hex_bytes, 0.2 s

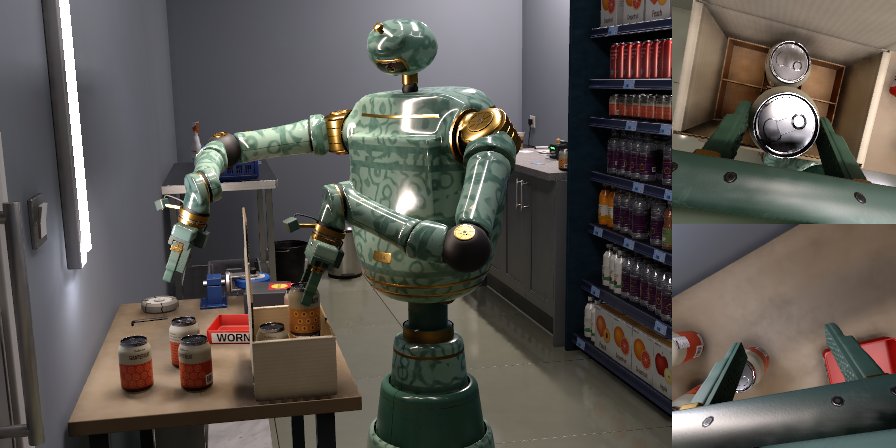R -384 423 1808, -38 92 4, 11 0 99, 80. L -81 442 1634, -39 92 -5, -14 0 99, 64. Base. Camera 1417, -1 18 98, 100 4 0

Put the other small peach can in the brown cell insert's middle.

80080080080080080045A7557FD996800800800829800800800
